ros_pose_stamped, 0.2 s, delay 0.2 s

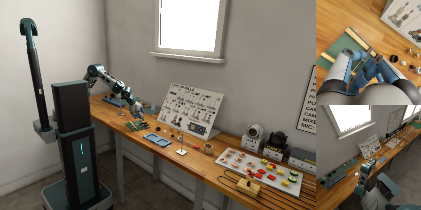R -326 -471 922, -14 -44 -89, -96 29 0, 21, tips 0 -20 157, -23 0 98, 0 20 158, 14 0 132. Base. Camera -1471 504 1558, 66 -67 -33, -71 -71 2
pose: {position: {x: -0.3261, y: -0.4706, z: 0.9218}, orientation: {x: 0.577, y: -0.781, z: 0.143, w: 0.193}}
gripper: {position: 0.0209}
thumb: {thumb_x: 0.0000, thumb_y: -0.0200, thumb_z: 0.1574}
index: {index_x: -0.0227, index_y: 0.0000, index_z: 0.0975}
middle: {middle_x: 0.0000, middle_y: 0.0199, middle_z: 0.1575}
ring: {ring_x: 0.0137, ring_y: 0.0000, ring_z: 0.1318}
base: {forward: 0.0000, left: 0.0000, turn_left: 0.000}

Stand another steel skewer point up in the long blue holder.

pose: {position: {x: -0.3254, y: -0.4733, z: 0.9217}, orientation: {x: 0.576, y: -0.781, z: 0.144, w: 0.195}}
gripper: {position: 0.0211}
thumb: {thumb_x: 0.0000, thumb_y: -0.0199, thumb_z: 0.1574}
index: {index_x: -0.0233, index_y: 0.0000, index_z: 0.0988}
ring: {ring_x: 0.0165, ring_y: 0.0000, ring_z: 0.1295}
